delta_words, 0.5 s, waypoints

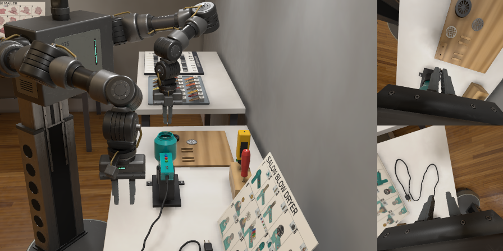R -150 648 923, 0 100 0, -100 0 -7, 29. L -66 703 1534, 0 100 -1, 99 0 14, 7. Base. Camera 900, 1 43 90, 100 -2 0

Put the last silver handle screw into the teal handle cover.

R right 0 L right 3 up 64 near 131 cw 2 close 7 B500500500
